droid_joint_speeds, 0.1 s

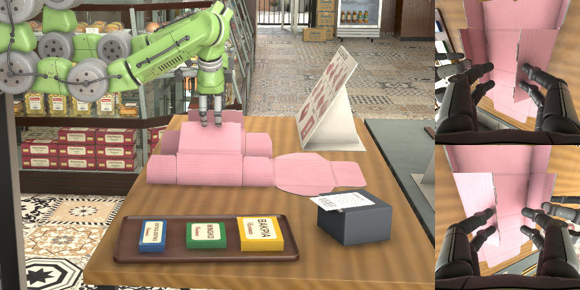R joints -5 -3 73 49 144 152 44, 528 -56 171, 1 42 -91, 0 91 42, 47, tips 18 -31 146, 18 32 146, -18 32 146, -18 -31 147. L joints -4 -7 85 36 82 -142 -20, 527 58 169, 0 -43 -90, 0 90 -43, 48, tips 18 32 147, 18 -32 147, -18 -32 147, -18 31 147. Torso joints 684. Base. Camera 651 -1790 571, -6 96 -27, 100 6 0

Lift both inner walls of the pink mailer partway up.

[0.00, 0.00, 0.00, 0.00, 0.00, 0.00, 0.00, 0.63, 0.000, 0.000, 0.000, 0.000, 0.000, 0.000, 0.000, 0.000, 0.000, 0.000, 0.000, 0.000, 0.00, 0.00, 0.00, 0.00, 0.00, 0.00, 0.00, 0.63, 0.000, 0.000, 0.000, 0.000, 0.000, 0.000, 0.000, 0.000, 0.000, 0.000, 0.011, -0.003, 0.000, 0.000, 0.000, 0.00]
